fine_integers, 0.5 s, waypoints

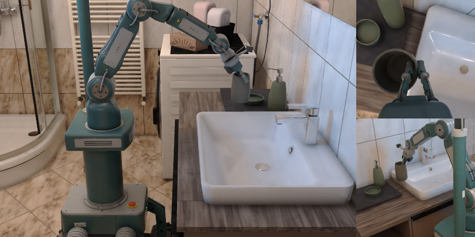R 632 61 214, 57 9 -81, 29 -95 10, 6. Base. Camera 346 -1703 787, 0 92 -39, 100 0 -1
63236,6105,21379,29461,4885,9558,645,0,0,0

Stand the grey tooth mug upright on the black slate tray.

64230,13280,16996,29522,6304,9707,0,-2,-17,0
